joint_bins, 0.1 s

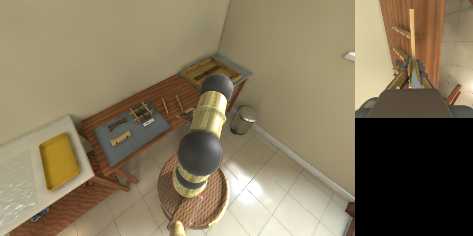R joints 75 0 76 92 112 46 -74, 329 -414 90, 75 -24 -61, -58 21 -79, 9. Torso joints 234. Base. Camera 12 128 965, 32 -47 -82, -83 -56 0

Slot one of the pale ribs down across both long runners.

114 137 105 133 112 105 160 0 128 128 128 128
